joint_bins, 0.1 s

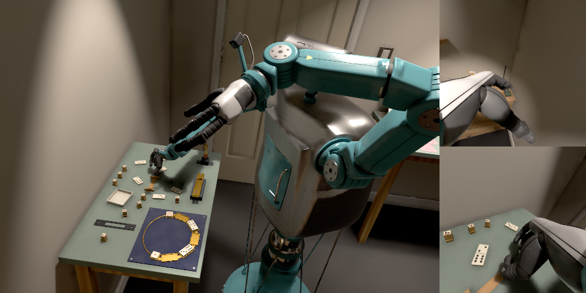R joints 50 48 -69 103 15 -94 147, 518 -338 37, 44 6 -90, 11 -99 -2, 20, tips 16 22 107, 17 71 108, 6 43 74. L joints 9 146 31 116 91 -64 147, 493 276 583, 77 -25 -59, -33 -94 -3, 96, tips 15 12 123, 21 -106 124, 4 -106 125. Torso joints 319. Base. Camera 584 786 863, -26 -81 -52, -96 25 9

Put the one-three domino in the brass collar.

128 132 133 118 133 135 122 53 128 128 128 128 128 128 128 128 128 128 128 128 128 128 128 128 255 128 128 128 128 128 128 128 128 128 128 128 128 128
